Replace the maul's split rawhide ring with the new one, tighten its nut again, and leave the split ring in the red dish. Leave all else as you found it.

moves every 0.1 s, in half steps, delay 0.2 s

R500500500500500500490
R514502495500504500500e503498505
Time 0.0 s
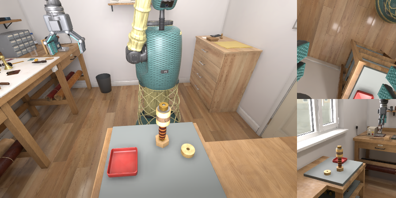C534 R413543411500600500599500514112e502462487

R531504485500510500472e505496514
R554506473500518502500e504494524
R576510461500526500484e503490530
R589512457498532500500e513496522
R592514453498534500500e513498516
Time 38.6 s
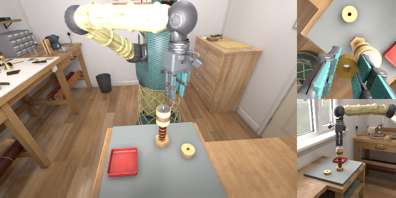C534 R530571366499600499411499455029e426513429

R536580521502536499500e518512486
R527586515500536498500e514516485
R520588511500534498500e512516485
R514588510500534500500e512516485
R511588507500536500500e510520484
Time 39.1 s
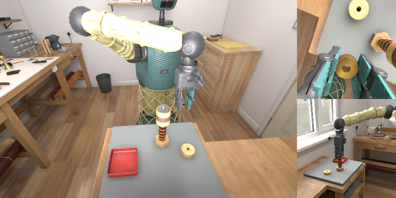C534 R538593372500600500401500488029e431515426

R507590504500536500500e512520485
R504590501500536500500e512520485
R502584500498534500500e512520485
R500570502500528498500
R500552500500520498500
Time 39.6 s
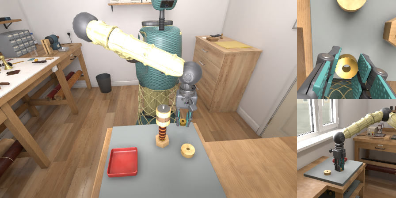C534 R540617373499600500402499521029e436521421

R500536500500514500500
R502524500500510500500
R501512502
hold
hold
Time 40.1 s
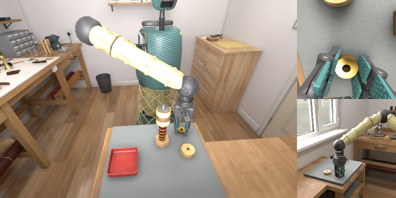C534 R540627373500600500406500533029e437523419

R500500500
R500500500500500500517
hold
hold
hold
R502496500500502500500
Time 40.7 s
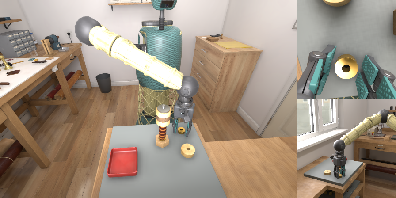C534 R540627373500600500406500533047e437523419

R502480500500508500500
R500458500500514500509
R500430502500522500500e495466519
R500410502500530500519e494458525
R500400500500534500500e498452531
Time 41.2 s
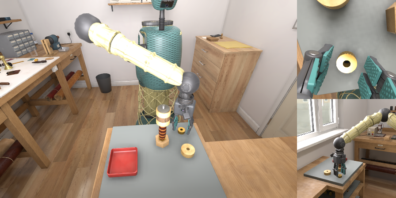C534 R540618373500600500410500543056e437519422

R500398500500534500507e500450533
R496398499500534500500e500450533
R489396495500536500500e497452534
R480400489502536500500e496458534
R473404483502534500500e494464533
